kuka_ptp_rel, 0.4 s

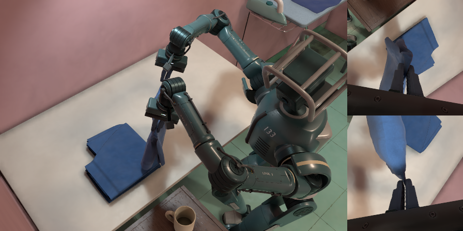R joints 127 50 -96 101 -75 100 -29, 454 -242 1160, 26 -4 -97, 95 -17 26, 4. L joints 117 10 -87 75 101 -96 -36, 502 -7 1153, 26 -4 -97, 95 -20 26, 8. Torso joints 357. Base. Camera 548 736 2107, -9 -64 -77, -99 10 3

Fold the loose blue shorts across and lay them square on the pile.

R: GRIP(6.6)
L: GRIP(6.2)
